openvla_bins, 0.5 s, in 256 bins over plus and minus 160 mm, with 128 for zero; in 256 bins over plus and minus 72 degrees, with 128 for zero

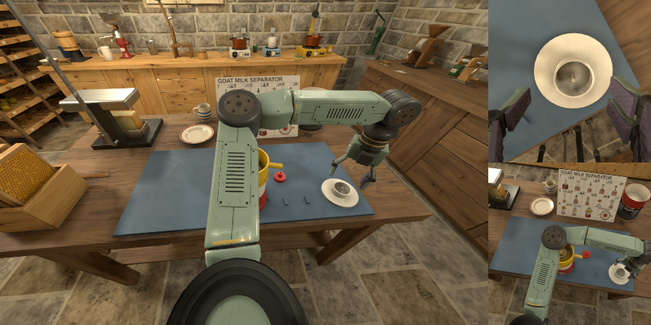R 350 50 550, 0 72 70, 87 35 -35, 85. Base. Head -5 45. Camera 529, 0 -71 -71

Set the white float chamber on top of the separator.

133 130 130 128 128 128 170 128 128 128 128 128
